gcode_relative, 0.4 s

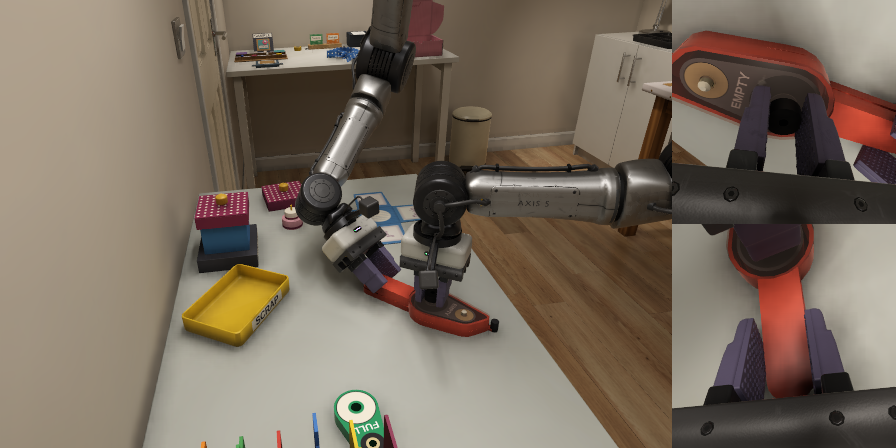R 148 -186 36, -3 80 -60, 100 3 0, 31. L 143 -94 43, 0 0 -100, 25 -97 0, 22. Base. Camera 703 209 519, -65 -58 -49, -65 76 -3

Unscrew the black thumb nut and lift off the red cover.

T1 G91 G1 X0.0 Y0.0 Z0.0 A0.0 B0.0 C0.0 S0.2
T2 G91 G1 X-0.2 Y-0.3 Z1.9 A-0.2 B0.0 C24.4 S0.0
